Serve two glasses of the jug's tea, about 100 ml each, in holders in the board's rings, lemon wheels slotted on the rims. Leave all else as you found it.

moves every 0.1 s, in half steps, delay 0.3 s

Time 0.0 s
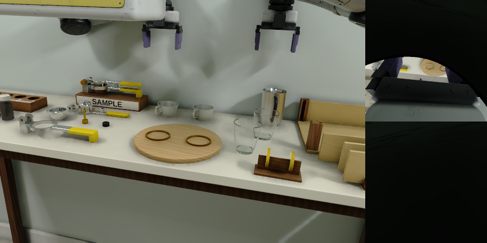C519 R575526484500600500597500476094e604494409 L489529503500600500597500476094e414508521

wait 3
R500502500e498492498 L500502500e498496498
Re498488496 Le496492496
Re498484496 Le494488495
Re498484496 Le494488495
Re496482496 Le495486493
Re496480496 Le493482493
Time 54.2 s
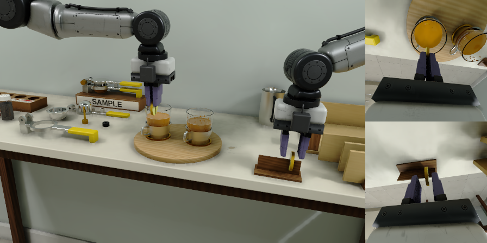C519 R567572398500600500597500476026e639486397 L490556431502600507597500476005e408500439

hold
hold
L500502500
hold
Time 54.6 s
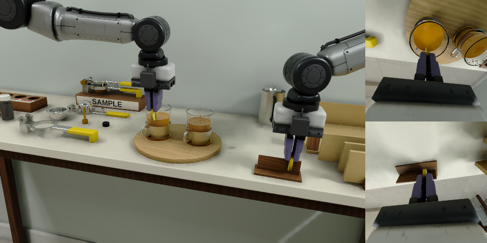C519 R567573398500600500597500476006e638486397 L490559432502600507597500476007e409501439

hold
hold
hold
R500490500 L500490500500500500540
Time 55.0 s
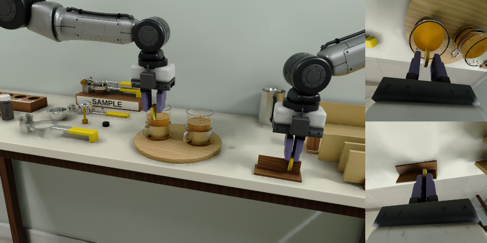C519 R567573398500600500597500476006e638486397 L490560432502600507597500476024e409501439

R500476500 L500476500500500500540
R500448500e516480500 L498450499500500500540e496494507
R497424503e521474501 L495428495500504500540e492492510
R480414511e510488506 L487430489502514500540e486488510
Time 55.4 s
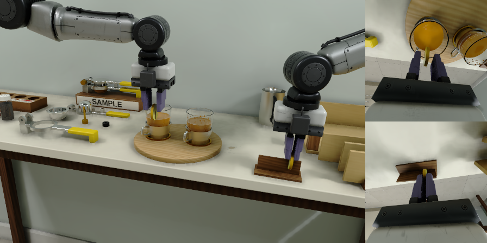C519 R567572398500600500597500476006e638486397 L490558432502600507597500476024e409501439

R456418521502500500500e489512515 L478448479504524499540
R428444534504500499500e458544531 L468472471504532499540
R408470546504500499500e431566546 L463488466503538497540
R398490552504500499500e412572551 L461498467503538497535
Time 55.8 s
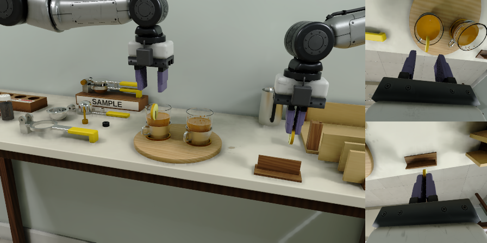C519 R564556399500600500597500476006e642482397 L488545430503600508595499470046e406499441

R396496553504500499500e403568551 L463500466505538497500
R398500552504500499500e401560548 L464500464505538497500
R400500552504500499500e400550546 L464500464503538497500
R402500551506500499500e402540543 L465500466503538497500
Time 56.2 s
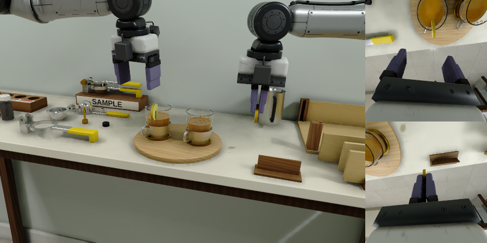C519 R548550408500600503597500477006e629494406 L481542424507599509586499448077e400494442

R409500548e407532540 L467500469503536497500
R432498533e431520528 L475500475501526498500
R458498521502500500500e457512517 L486500485502516500500
R484500510 L494500493502508500500
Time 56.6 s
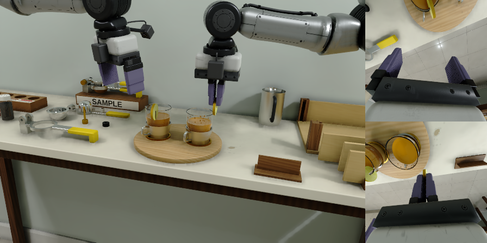C519 R524550420502600506597500476006e608505416 L473542415513599510565499424094e393488442

hold
R500500500 L500500500
hold
hold
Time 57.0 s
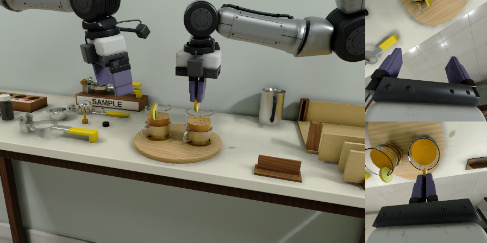C519 R516550424502600507597500476006e597508420 L470542412514598510556500417094e390485442

hold
hold
hold
hold
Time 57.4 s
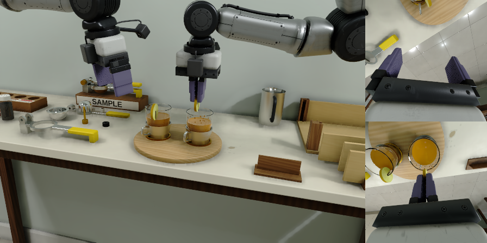C519 R516550424502600507597500476006e597508420 L470542412514598510556500417094e390485442

R502500500
hold
hold
hold
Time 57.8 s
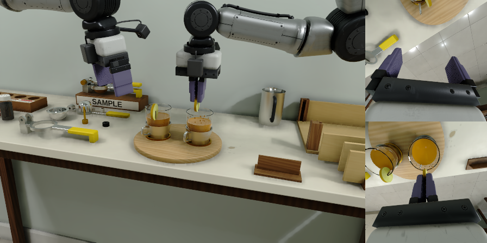C519 R516550424502600507597500476006e597508420 L470542412514598510556500417094e390485442

R500504500
R500508500
R500516500
R502522500
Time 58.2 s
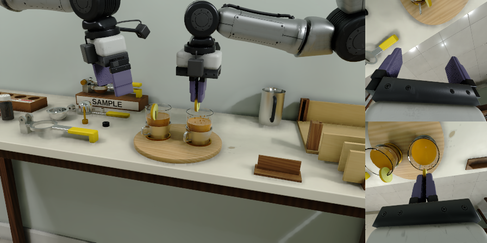C519 R516550424502600507597500477006e597508420 L470542412514598510556500417094e390485442

R502526500
R500526502
R500524502
R500524502
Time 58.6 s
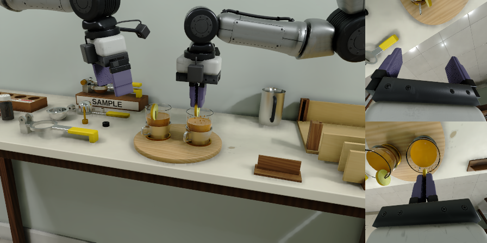C519 R516554424502600507597500476006e597508419 L470542412514598510556500417094e390485442

R500518502
R500510500500500500518
R500504500
hold
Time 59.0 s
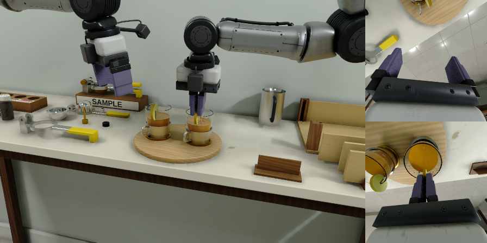C519 R516559424502600507597500476006e597509418 L470542412514598510556500417094e390485442

hold
hold
hold
hold
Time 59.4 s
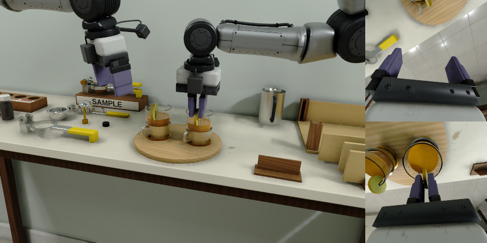C519 R516560424502600507597500476016e597509418 L470542412514598510556500417094e390485442

hold
R500490500500500500540
R500476500500500500540e502496510
R500450498500498502540e503494514
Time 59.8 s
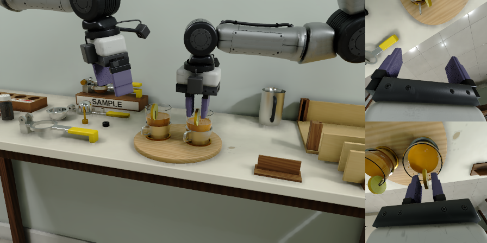C519 R516560424502600507597500476024e597509418 L470542412514598510556500417094e390485442

R501428496500496502540e503496514
R506428482502486500540e505496511
R511446470504476499540e507494511
R515470461504468501540e513492509
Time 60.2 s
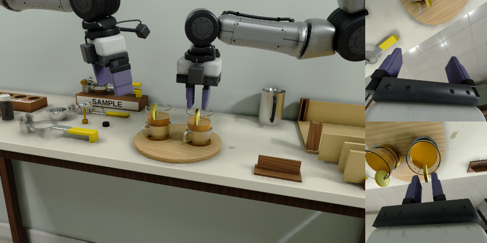C519 R516552424501600508597501477025e598508419 L470542413514598510556500417094e390485442

R516490457504464501540
R515498453506462500537
R515500453506462500500
R515500453504462499500
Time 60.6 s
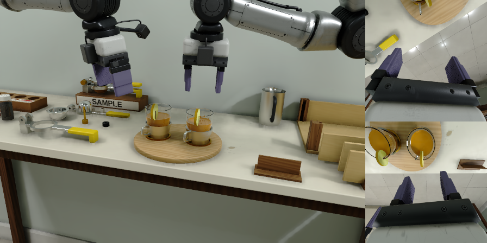C519 R519542418499599510600502496061e600507422 L470542412514598510556500417094e390485442

R516500455504462499500e507492513
R516500455504462501500e505492513
R514500457504464501500e504494509
R510500467504474499500e503498503
